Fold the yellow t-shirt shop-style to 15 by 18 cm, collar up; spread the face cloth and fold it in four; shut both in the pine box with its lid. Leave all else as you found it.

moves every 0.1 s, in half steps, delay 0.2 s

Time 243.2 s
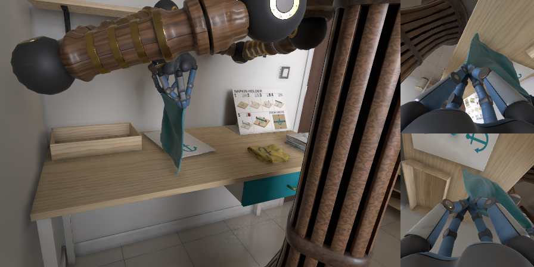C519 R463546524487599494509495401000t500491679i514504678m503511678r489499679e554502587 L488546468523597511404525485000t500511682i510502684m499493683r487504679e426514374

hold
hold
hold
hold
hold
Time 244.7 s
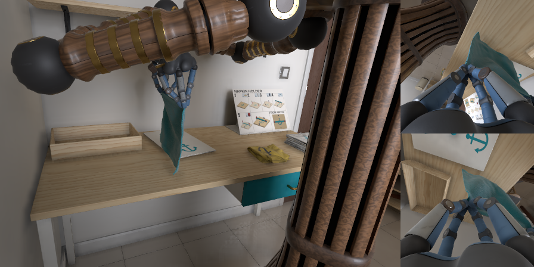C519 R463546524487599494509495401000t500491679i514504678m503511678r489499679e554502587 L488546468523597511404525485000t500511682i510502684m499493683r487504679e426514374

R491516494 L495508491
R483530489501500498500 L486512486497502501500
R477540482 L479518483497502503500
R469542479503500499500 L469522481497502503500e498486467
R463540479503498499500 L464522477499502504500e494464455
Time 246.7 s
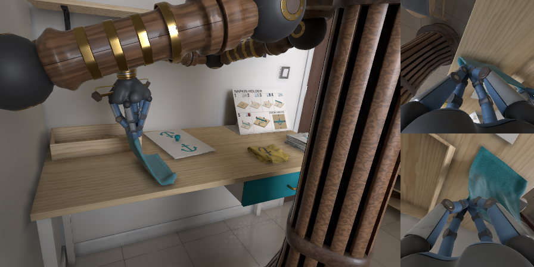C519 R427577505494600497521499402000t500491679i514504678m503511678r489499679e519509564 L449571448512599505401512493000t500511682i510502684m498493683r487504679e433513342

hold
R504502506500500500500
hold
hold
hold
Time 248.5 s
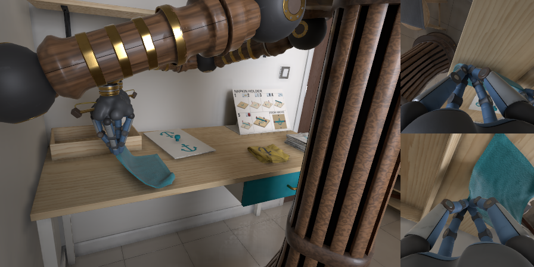C519 R414590500497600499525499403000t500491679i514504678m503511678r489499679e509513550 L435585443508600504400508495000t500510682i510501684m498493683r487504679e436517336

R473538487 L465548484498502506500
R473540487500498500500 L467550485498502506500e502506501
R474540490500496500500 L471550486498502506500e501508503
R476538491502496501500 L473550487
R480540490502498501500 L475552486499502504500
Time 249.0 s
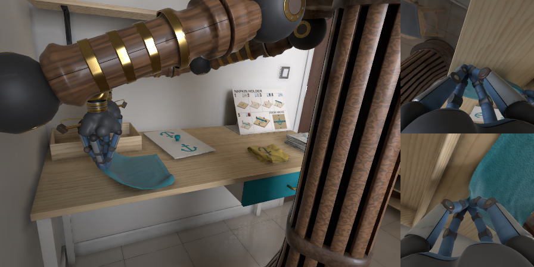C519 R406601496499600499529500404000t500491679i514504678m503511678r489499679e502516539 L425598439505600502400505497000t500510682i510501684m498493683r487504679e438519334

R481540488502498501500 L477554487498502506500
R484542492502496501500 L480554490498502506500
R488538493 L484550492
R491530496500498500500 L490542494499502504500
R496520499 L496528494m502547465
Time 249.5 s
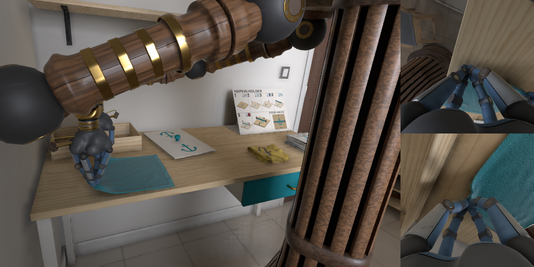C519 R399613493500600500532500405000t500491679i514504678m503511678r489499680e497520525 L418612435502600500400502499000t500510682i510501684m498493683r487504679e440524335

R501512498 L499516497
R504504501 L501508498
hold
hold
hold
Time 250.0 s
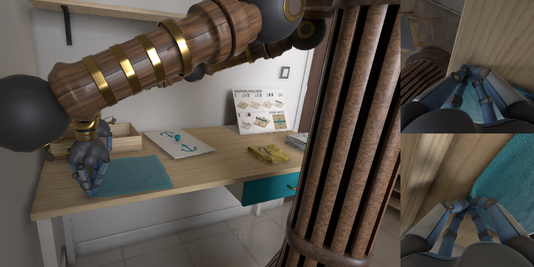C519 R397619492500600500533500406000t500491679i514504678m503511678r489499680e495522520 L416619434501600500400501500000t500510682i510501684m498493683r487504679e441526335

Rt500524483i466496475m497468475r536501472 Lt500470479i455499468m502542470r533496474
Rt500509492i481496488m497484488r519501486 Lt500487490i476499484m502520487r518496487
Rt500493499i500496498m497503498r498501497 Lt500506497i502499493m502496494r498496497
Rt500488500i507496500m497511501r490502499 Lt500507497i511499496m502492495r491496501
Rt500487501i508497501m497512502r490502500 Lt500513499i516499496m501484496r490497502
Rt500490501i508498502m498511502r491502501 L502498501i511499499m500484498r491498503
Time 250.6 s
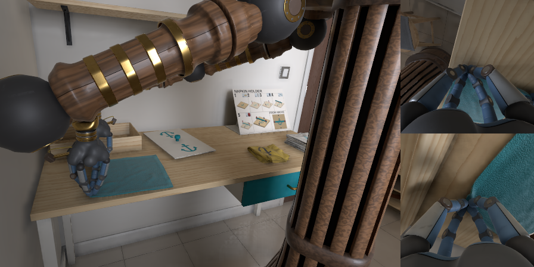C519 R397619492500600500533500406006t500487678i515502678m502513677r486498679e495522520 L416619434500600500400500500003t500513679i510501680m500490681r486502676e441526335

Rt500497500i503500501m499504501r496500501 Lt500504500i505499500m500492501r497500501
Rt500501500m500499500r500500501 Li500500501m500499501
Rt500503499i496501498m500496498r504500498
Rt500506498i491500496m500491496r509500496 Lt500499500
Rt500508496i487500494m500488494r512500494
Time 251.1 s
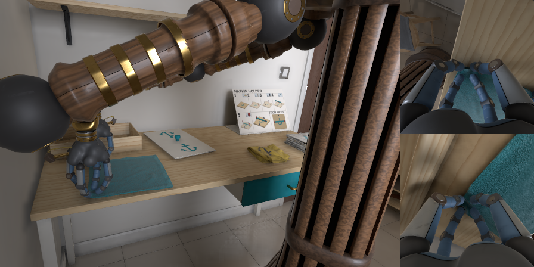C519 R397619492500600500533500406026t500477679i522500679m500523679r477500679e495522520 L415619434500600500400500500026t500523679i523500679m500477678r478500679e441526335

Rt500506497i491500496m500492496r508500496
Rt500502499i497500499m500497499r503500499
Rt500499501i501500501m499501501r499501501
Rt500498501i503500501m499502501r498501501
Rt500498501i503500501m499502501r498501501
Rt500498501i503500501m500502501r498501501
Ri503500502m500502502r498500502
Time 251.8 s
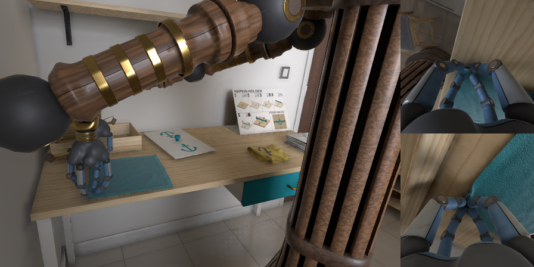C519 R397619492500600500533500406013t500483677i514500676m500516676r485499676e495522520 L415619434500600500400500500024t500522679i522500679m500478678r478500679e441526335

Rm500502502r498500502
R506498502t500499501m500502501r498500501 L506498502
hold
hold
hold
R504490501500502500500t500499500i502500500m500501500r499500500 L502492501500502500500t500506501i506500500m500494501r494500500
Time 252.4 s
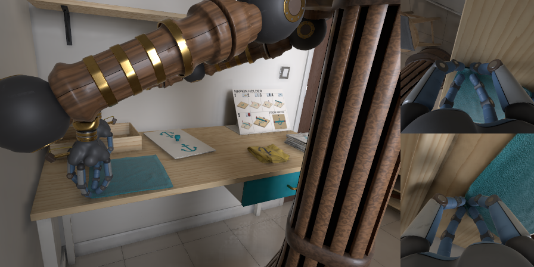C519 R398619492500600500533500406019t500480678i518500678m500519678r481500678e495522520 L416619434500600500400500500024t500522679i522500679m500478678r478500679e441526335

R504480501500506500500t500495501i506500501m500505501r495500501 L502482501500504500500t500508501i508500500m500492501r493500500
R502470501500512500500t500492501i510500501m500509501r491500501e494482498 L503470499499508502500t500507500
R503462499500516500500t500492500i510500501m500509500r491500500e493478502 L503462499499512502500
R503456499500518500500m500506500 L504458500500512500500m500499500
R501456498500518500500 L503458499500512500500r499500500
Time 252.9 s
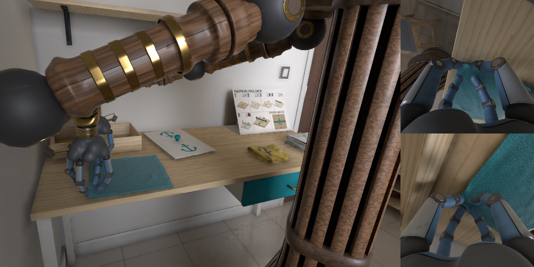C519 R397615492500600500526500404032t500474679i525500678m500525679r475500679e495520522 L416615434500600500400500505039t500530679i529500679m500471679r471500679e440524335

R501458498500516500500t500499500 L502458501500512500500
R503460499500516500500 L504460501500512500500
R502468501500512500500 L502468501500510500500
R502478501500508500500 L503478499
R504488500 L503490499500502500500
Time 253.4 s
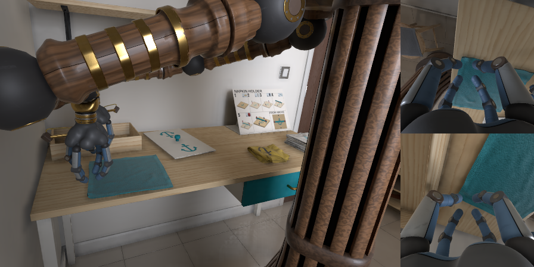C519 R397604492500600501511501401039t500470679i530500679m500529679r471500678e495515525 L416604434499600500401499517040t500530679i530500679m500470679r470500679e438518333

hold
hold
R499502502500504500500t500502500i497500500m500498500r502500500 L503502499500502500500t500497500i497500500m500504500r503500500
R494506504500508500500t500505500i495500500m500496500r504500500 L503504497500504500500t500495500i495500500m500506500r506500500
R489512506500514500500m500496500 L503512493498508499500t500495500i495500500m500506500
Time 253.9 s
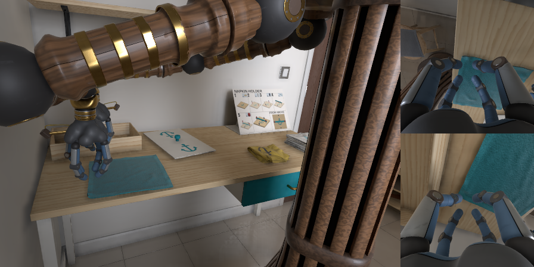C519 R397602492500600501508501400039t500470679i530500679m500529679r471500678e495514526 L416602434499600500402499518040t500530679i530500679m500470679r470500679e438516333

R484518509499520502500t500505500i495500500m500495500r504500500 L503518488498512499500i498500499m500502499r502500499
R482522508499524502500t500502499i496500498m500497499r503500499 L503522488500514500500t500494498i491500496m500509496r509500496
R482524508499526502500t500508496i486500493m500487494r512500494 L502524490500514500500t500498500i498500500m500501500r502500500
R487526506500528500500t500501500i498500500m500499500r501500500 L503526493500514500500t500496498i494500498m500506498r506500498
R491526505500526500500t500505498i493500497m500493497r507500497 L504526495500514500500t500493496i489500495m500511494r511500495
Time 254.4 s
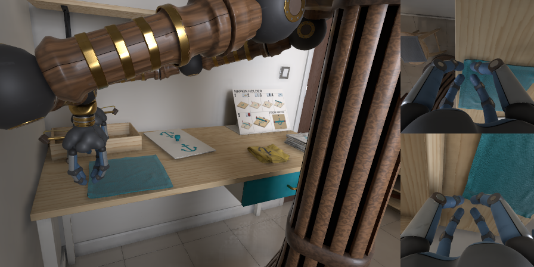C519 R392607494500600500490500401027t500477678i523500678m500523678r476500678e493515519 L416607431500600500404500528023t500522678i522500677m500479677r479500677e439517332

R497528503501520503500t500508496i489500494m500488494r512500494 L503528497500512500500t500501501i501500501m500498501r498500501
R504528501501514503500t500498501i502500501m500502501r497500501 L503530499500508500500i505500503e499508508
R506528500499510502500t500494504i509500505m500508505r493500505 L504528501
R506526502500506500500t500493504m500510505 L502526501
R504518500r496500503 L503520499
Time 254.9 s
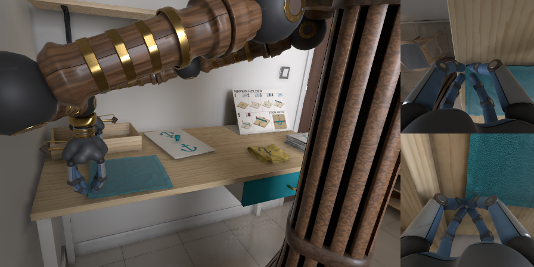C519 R389616494500600499471499404014t500482676i514500675m500515675r484500675e490517508 L416616430501600500408501538023t500522679i521500678m500479678r479500678e439519332

R505508498501502503500 L503510499
hold
hold
R508496501500500500500
Ri501499500 L502500501
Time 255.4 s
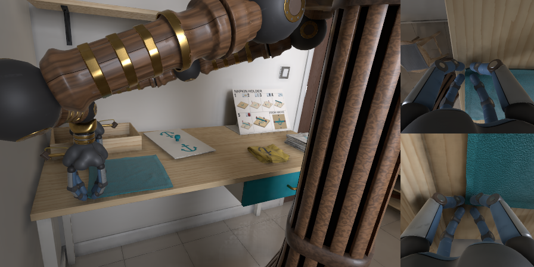C519 R389620494500600500468500405026t500478679i522500679m500523679r478500679e490519503 L416620430501600500407501538025t500523679i522500679m500478679r478500679e440521333

hold
hold
hold
R510496502
R510498502
R508500501i501500501 L502500501
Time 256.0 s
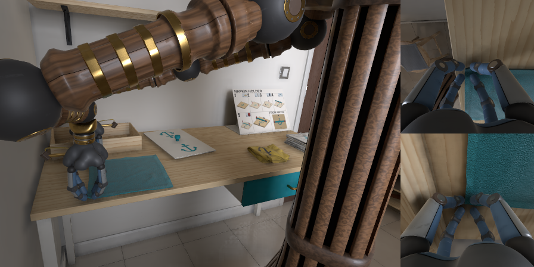C519 R389620494500600500468500405026t500478679i522500679m500523679r478500679e489519501 L416620430501600500407501538025t500523679i522500679m500478679r478500679e440521333

L502502501
R509498499
R509500499 L503500499
Ri501501501 L502502501
R509500499i502501501
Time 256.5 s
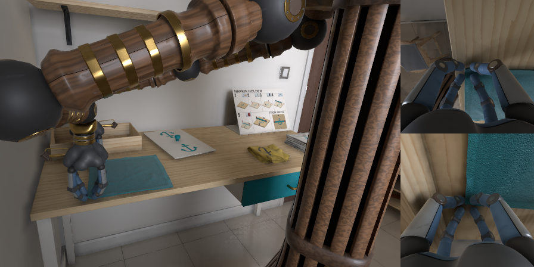C519 R389620494500600500468500405026t500478679i522499679m500523679r478500679e489519500 L416620430501600500408501538025t500523679i522500679m500478679r478500679e440521333

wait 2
Rt500503500i499501501m500498500r503500500 Lt500497500i497500500m500502500r502500501
R511500500t500505500i496501500m500495500r505500500 L504500501t500494500i495500500m500505500r504500501
R513500499t500505500r506500500 L505500504i495500500r504500500
R515500500t500505500i496501500m500495500r506500499 L506502507t500494500i495500500m500505500r505500500
R515502500t500505500i496500501m500495500r506500500 L506502507t500494500i495500500m500505500r505500500
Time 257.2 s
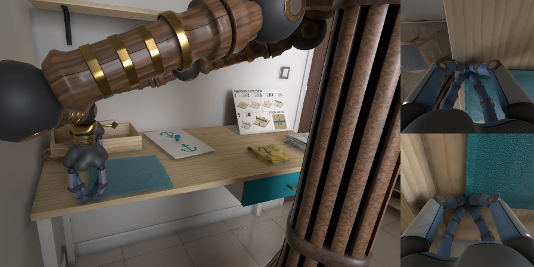C519 R389620494500600500468500405021t500480679i520499679m500521679r480500679e489519501 L416621430501600500408501538021t500520679i520500679m500479679r480500679e440522333

R516502498t500505500m500495500r506500500 L504500506t500494500i494500500m500506500
R516502498t500505500i497500501m501494500r505500500 L505502504t500494499i494500499m499507499r505500500
R516504498t500506499i496500500m501494499r506500499 L505502504t500494500i494500500m499508499r505500500
R513504499t500506499i496500500m502493499r507500499 L504502506t500493499i494500499m498508498r501500500
R511504500t500507499i496500501m502492499r508500501 Lt500493499i493500499m498509498
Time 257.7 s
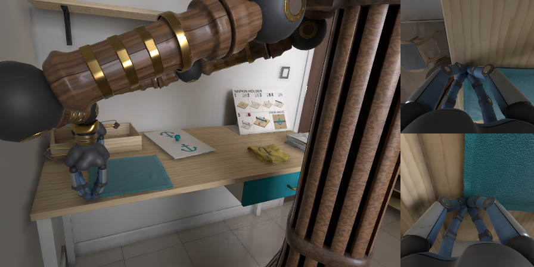C519 R391620494500600500468500405009t500487680i513500678m498515680r488500680e491521508 L417621432501600500407501538008t500512680i513500679m502484680r486500679e440522334

Rt500507499i496500500r508500500 Lt500492499i491500500m498511500
Rt500508500i494500501m502489500r509500499 Lt500494499i491501499m499509500r499500500
Rt500510498i492500500m502488498 Lt500489494i485500493m499512492r508500496
R506506500i490500499 Lt500478487i471500481m500527480r524500486
Rt500519491i481499488m501477488r524500488 L503506503t500468480i458500468m501540467r536500475
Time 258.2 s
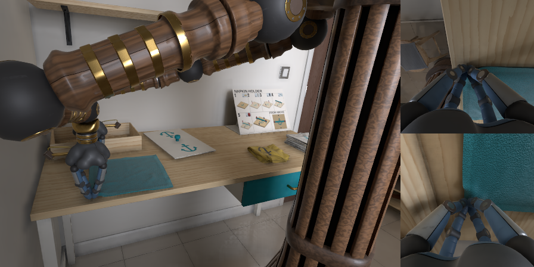C519 R392620494500600500468500405004t500489683i511500681m499513683r490500683e492521510 L417620432500600500407501538000t500509683i511500684m500490684r486500680e439522334

R507506498t500530483i467499475m501461475r540500476 Lt500466478i454501464m501543465r537500471
Rt500539475i456500463m501450463r551500463 L506502502
Rm501452464r551501463
Ri456501465m501453465
hold
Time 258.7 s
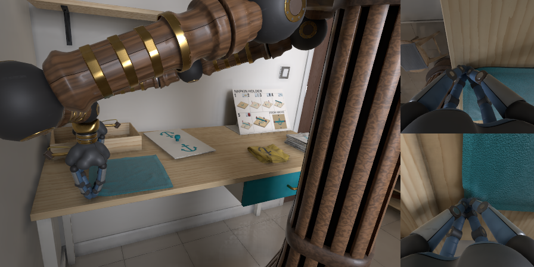C519 R392620493500600500468500405000t500490684i509499682m499507682r490498683e492521510 L416620432500600499407500538000t500506681i510498683m499491681r489499678e439522335

hold
R508498501 L506494502
R510490502 L507486503
R514478503 L509472504
R517464505 L513462505502502501500
R519458505m500454465 L517458505
R521460506m500454465 L521460506
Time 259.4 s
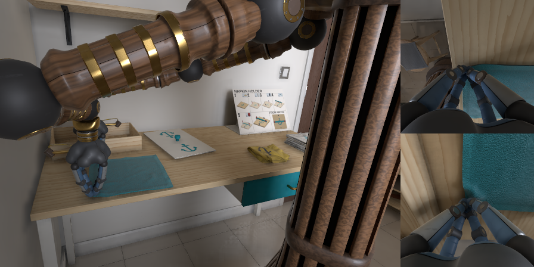C519 R393618494500600500468500405000t500490684i509499682m500507682r491498683e493521515 L417618433500600500407501538000t500506681i510498683m499491681r489499678e439521334

R523464507499498502500m500454465 L522462509m501543465
R525468508t500507496i496501497m500497498r506502497 L522466509
R522474509t500504495m500499496r504502495 L520474508
R517482507i496501497 L516484504t500492493i484502490m501514491r510501495
R510490502r506501495 L508492501
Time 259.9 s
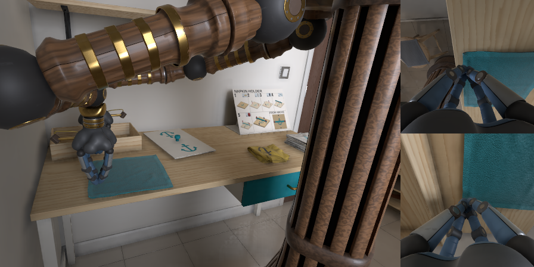C519 R398608496498600500469499405000t500489684i510499682m500507682r490498684e498520528 L422607435500600501408500539000t500506681i510498683m499491681r489499678e438517333

Rt500510494i488500493m501489492r513501492e496492494 Li483502489m501516490r512501494
Rt500514492i483500490m501483490r518500489 Lt500488492i479501487m500519488r515500492
R502498501499500502500t500510494i488500493m501487493r513500492 Lt500487492i479501487r515499491
Rt500506497i493500496m500492496r508500496 Lt500492495i486501492m499512493r508499496
R504498501t500506497r509500496 L504498501t500495497i492501495m500507496r503499498
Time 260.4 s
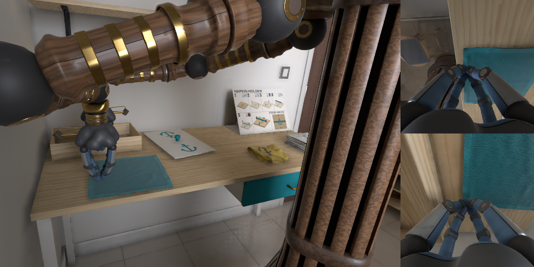C519 R400605496499600500469499405002t500490681i510500681m499511681r489500681e499519531 L424605435500600500408500539000t500508680i511499682m500491681r488500679e438516333

Rt500507496m500491495r509501495
Rt500507496i492501496m500491495 Lt500495496i491500494m500507495
Rr509500495 Lr504499498
Rr509500495 Li491500495
Rt500504497i495501496m499494496r507500496 L502498501500498500500t500497498i494500496m500504497r502499499
R503498499500498500500t500495498i504501498m499503497r497500497 L502498501500496500500t500506499i503500498m501495499r494499500
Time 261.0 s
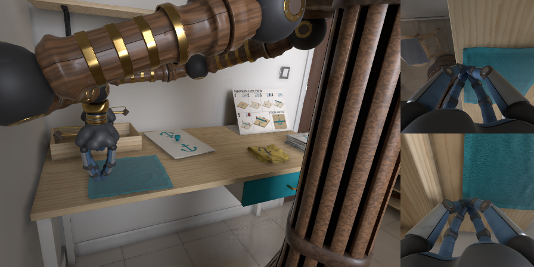C519 R400605496498600499469499405002t500490681i510501681m499511681r488500681e499520532 L424605435500600500408500539000t500509680i512500681m499490680r487500678e438516333

R499498497500494500500t500490497i517501500m499514498r484500500 L497498501500492500500t500517501i515500499m501484499r486499500
R496498494500490500500t500483500i519501500m499518499r481500500 L493498502499488502500t500517501i518500500m501481500r484499501
R492498493500486500500t500486500i514500500m500514500r487500499 L491500501499484502500t500513500i514500500r488500501
R489500489500480500500 L489500502500480500500i506500500m500493501r494500501
R489500489500476500500t500498500m501502500r499500499 L484502502500474500500t500501499m500498500r499500500
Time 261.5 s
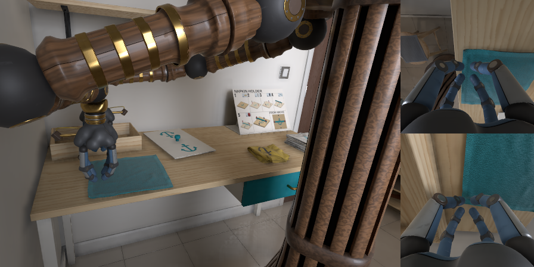C519 R399605495498600499474499403029t500476679i525502679m498524678r474500680e499519530 L422605435500600500405500532030t500526680i526500680m500476679r474499679e438517333

R489502489500474500500i500499500 L484502502500472500500
R489502489500474500500 L485502500500470500500i499500500
R489504489502474501500t500501500 L487504501499470502500
R491504490502474501500i499499500m501499500r501500500 L489506502499470502500m500501500r501501500
R495506491500472500500 L491506501500470500500t500499500r502501500
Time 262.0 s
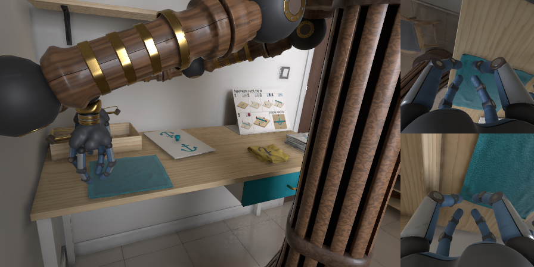C519 R395606492499600499498499400037t500472679i528501679m499528678r472500679e495518523 L417606435500600500400500506037t500528679i528500679m500472679r471499679e439520334

R496506494500472500500 L494508500500470500500
R498508495500474500500 L496508500499470502500
R501510498500476500500 L499510502499474502500
R503510499502480501500 L499512502500480500500e502510505
R504514501502486501500 L502516501500486500500
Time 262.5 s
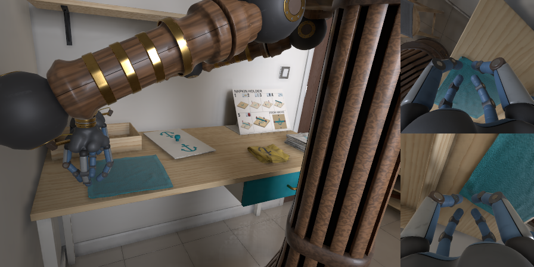C519 R392609490500600499524499403035t500472679i527500679m500527678r473500679e492517516 L415609435500600500403500477035t500527679i528500679m500473679r473500679e441525335

R504520500500492500500 L504520501499490502500
R504524500500494500500 L504524501499492502500
R504524500499494502500 L502526501502494501500
R506524502499494502500 L503526499502496501500
R506520502 L503522499500496500500
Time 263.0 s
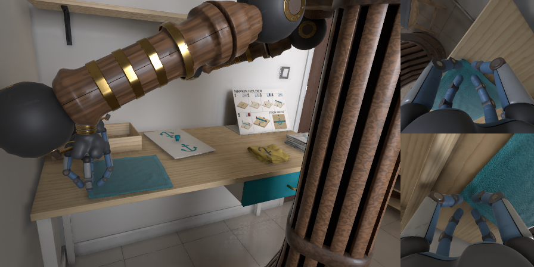C519 R392615490501600500535499406035t500472679i527500679m500527678r473500679e492519512 L415615436500600500406500466035t500527679i528500679m500473679r473500679e442529336

R504514500502498501500 L502514501
R504508500 L502508501499498502500
R504502500500498500500
hold
L504498501
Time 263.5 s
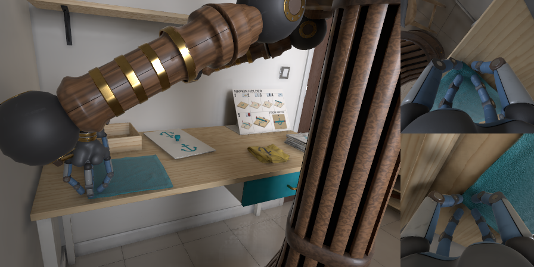C519 R392620490501600500538500407035t500472679i527500679m500527678r473500679e492521508 L415620435500600500407499463035t500527679i528500679m500473679r473500679e444532337

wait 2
R506498500
R506502500 L503500499
R506504500 L503502499
R506504500 L502502501
L502502501
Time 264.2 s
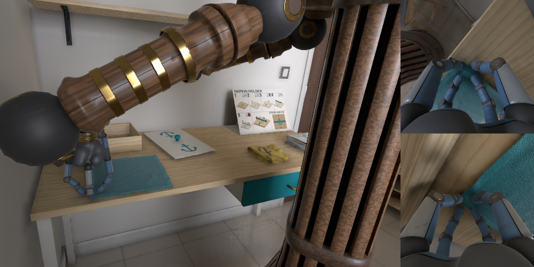C519 R392620490501600500538500408035t500472679i527500679m500527678r473500679e492521508 L415620435499600500407499463035t500527679i528500679m500473679r473500679e444532337

Rm500500501 L502502501i499501499
R504504500 L502502501
Rm501500501 L502502501
hold
Lm499500500
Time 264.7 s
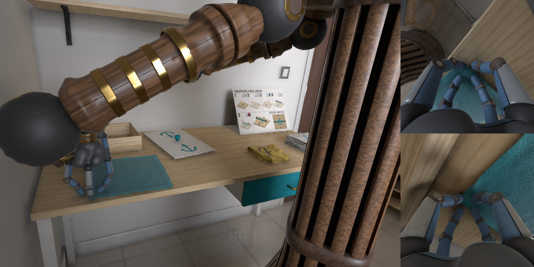C519 R392620490501600500538499407035t500473679i527500679m500527679r473500679e491521507 L415621435499600500407499463035t500527679i527500678m500473679r473500679e444532337

Rt500501500i501501501 Lr499500500
Rm500501501 Li501500501
hold
Rt500505500i496500500m500495500r505500500 Lt500495500i496500500m500504500r505500500
R507504498i495500500 L501502503i495500500
Rt500505500i495500500m500495500r505500500 L500502504t500495500m500504500
R508504497t500505500i495500500m500495500r505500500 L502500505t500495500i495500500m500504500r505500500
R508504497t500505500i496501500r505500500 L502502505t500495500i495500500m500504500r505500500
R508504497t500505500i496501500m500496500r505500500 L502502505t500495500i495500500m500504500r505500500
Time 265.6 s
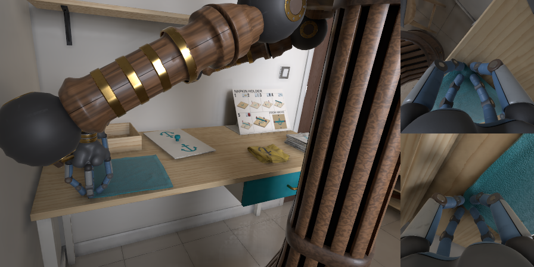C519 R392620490501600500538499407024t500478679i522499679m500522679r477500679e491521507 L415621436500600500407499463026t500522679i523500679m500477678r477500679e444533337

R509504499t500505500i496501500m500496500r505500500 Lt500495500i495500500m499504500r505499500
R509504499t500505500i496501501m500496501r505500500 L501502503t500495500i495500500m499504500r506499500
R507504498t500505500i496501501m501496501r506500500 L502502505t500494499i495500500m499504500r506499499
R508506497t500506499i495501500m501501500r507500499 L502504505t500494500i495500500m500505500r507500499
R510506497t500507499i499501500r508500499 Lt500494499i494500499m500505500r507500499
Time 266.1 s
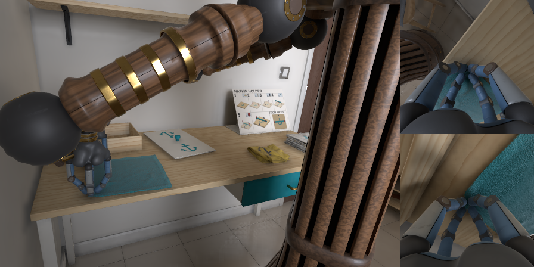C519 R393620489501600500538499408012t500485679i516499679m499517679r483500680e492522509 L414621437499600500407499463013t500515679i516500679m500482679r482500680e443533338

Rt500503498i497500499m500497499r505501498 Lt500498499i498500499m500501499
Rt500513492i483500490m500482491r519500488 Lr507500499
Rt500522485i469499480m500468481r533500477 Lr508500500
R504504500t500529480i461499470m499462471r540501468 Lt500487493i483500491m499516492r516500490
Rt500527481i463497472m498464473r538502470 Lt500477486i470500480m499530481r528500478
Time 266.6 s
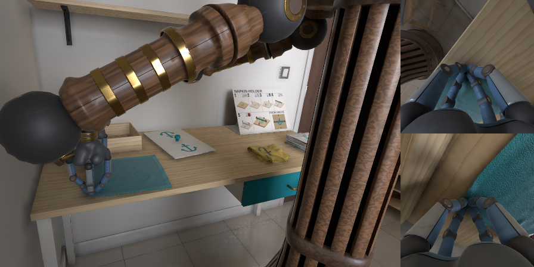C519 R394620488500600500538500408007t500488679i514501679m501514678r487499680e492522509 L414621437499600500407499463011t500513680i515500680m501483679r488500680e443533339

L504504500t500471480i460501469m499540471r537500467
Li461501470r535500470
hold
hold
R506494500 L504494500
R508484501 L506484500501500498500m501537472r534502472
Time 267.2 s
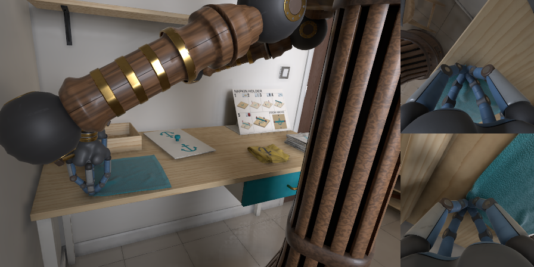C519 R394621488501600500538500408002t500490678i512502678m502512677r489498679e492522509 L414621438499600500407499463005t500510679i512499679m499485679r493498678e443533339

R512472503499500502500 L508474501
R514460503 L511462504m498533474
R519456507499500502500 L517456507
R523460507499500502500 L520460508
R521468506 L519470507
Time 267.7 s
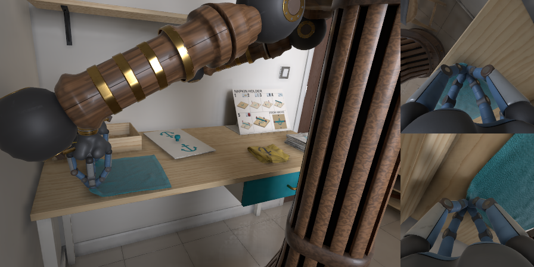C519 R395614489499600500538500408002t500490678i512502678m502511677r489498679e494521517 L416614438500600500407500463001t500509678i512498679m502489677r492498678e442531338

R517478505497498501500 L515480506
R509490504 L509490504
R506496502500500500500 L504496501
hold
hold
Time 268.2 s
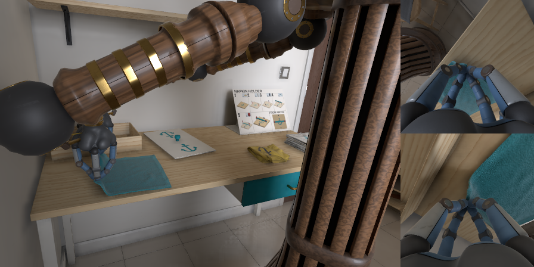C519 R399608490498600499539500408002t500490678i512502678m502511677r489498679e498521527 L419608440500600500407500463001t500509678i512498679m502489677r492498678e441529338

hold
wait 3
R506496500 L506496500
R507490503 L510490502
R515484506499500502500 L515482506499500502500
R522476509497500503500 L520476508
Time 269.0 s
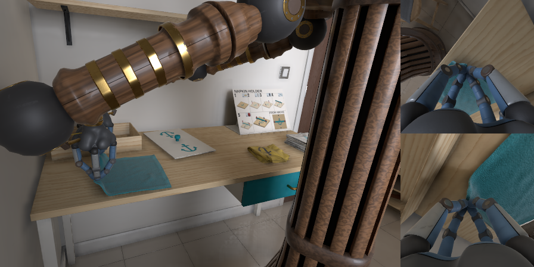C519 R399608490498600499539500408002t500490678i512502678m502511677r489498679e498521527 L419608440500600500407500463001t500509678i512498679m502489677r492498678e441529338

R530472512496500505500e520498542 L530472512499500504500
R534468513498500506500 L535468514
R539468515498500506500 L539470515500500504500
R541472516496500505500i464498472 L541474516500500504500
R545478518495500507500 L543478517499500504500
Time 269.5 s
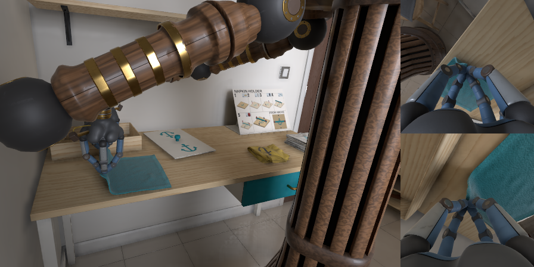C519 R405602493494600498539500408002t500490678i512502678m502511677r489498679e504521538 L425602442498600500407498463001t500509678i512498679m502489677r492498678e440527339

R547482518494500509500 L545480518498500506500
R548484519494500509500 L547482518500500506500
R550486520494500509500e551514546 L551484518500500506500
R551490518494500509500 L551490518499500508500
R551494518494500510500 L548496519499500508500
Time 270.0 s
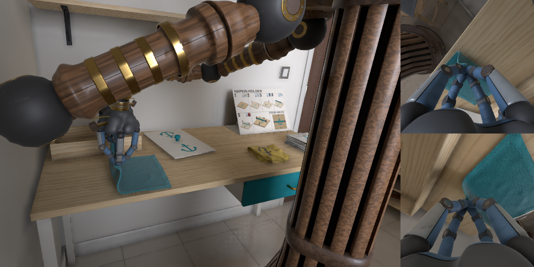C519 R416596497486599494538500408002t500490678i512502678m502511677r489498679e517525553 L436596447493600499407493463001t500509678i512498679m502489677r492498678e438528343

R550504520494500510500 L548502519499500508500
R552510520494500510500 L548508519499500508500
R550514520495500513500 L548514519501500509500
R547518518495500513500 L547518518501500509500
R544522515493500512500 L545522516498500510500
